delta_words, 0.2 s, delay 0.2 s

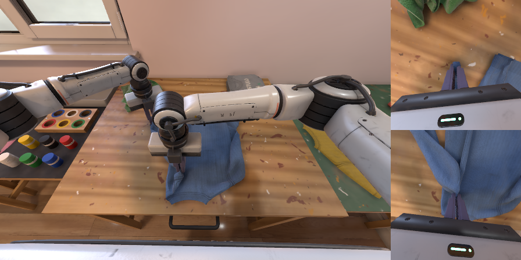R -49 449 204, 1 100 0, 100 -1 -1, 4. L -191 471 437, -3 100 7, 88 0 47, 7. Base. Camera 1306, 0 77 64, 100 0 0

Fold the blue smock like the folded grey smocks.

R right 0 tipaway 0 close 3 L down 2 close 5 B500500500
